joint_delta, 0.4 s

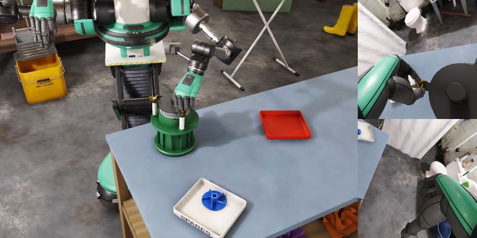R joints 127 82 -75 127 -84 98 -135, 362 -282 1239, 0 0 -100, 100 0 0, 96, tips 15 -12 123, 21 106 124, 4 106 125, -13 107 122, -28 104 102. L joints 63 37 -40 93 65 -81 -2, 576 146 1039, 0 0 -100, -77 64 0, 4, tips 15 -33 124, 15 -61 125, 6 -44 66, -10 -41 60, -21 -40 54. Torso joints 281. Base. Camera 1574 -8 1782, -78 11 -61, 13 99 1

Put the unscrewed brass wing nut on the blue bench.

L515504508503508480506496t501494498i501507498m500500499r500500500l500500501 B500500500
